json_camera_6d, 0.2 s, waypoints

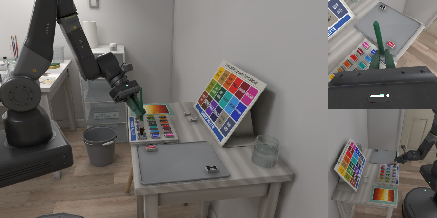R -84 13 935, 58 81 -13, -59 30 -75, 13. Base. Camera 1292, 2 -92 -39
{"arm": {"position": [-0.084, 0.013, 0.935], "rotation": [0.562, -0.508, -0.653, -0.593, 0.303, -0.746], "gripper": 0.013}, "base": [0.000, 0.000, 0.000]}

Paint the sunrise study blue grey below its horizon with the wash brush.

{"arm": {"position": [-0.084, 0.018, 0.936], "rotation": [0.562, -0.508, -0.653, -0.592, 0.304, -0.746], "gripper": 0.007}, "base": [0.000, 0.000, 0.000]}
